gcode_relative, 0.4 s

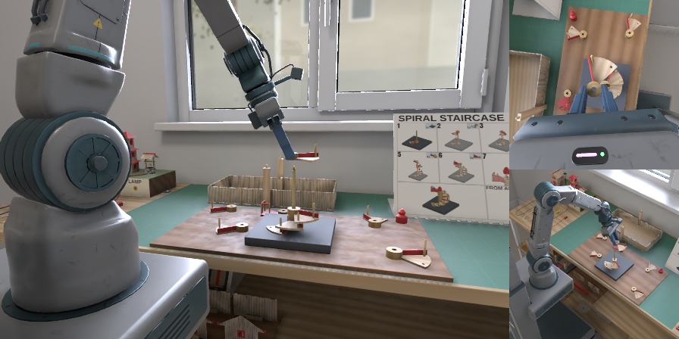R 458 -192 186, 10 -41 -91, -97 -23 0, 25. Base. Camera -253 -332 272, 94 29 -17, 29 -96 -1

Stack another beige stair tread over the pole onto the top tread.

G91 G1 X-24.2 Y-9.6 Z-8.6 A0.0 B0.0 C0.0 S13.9
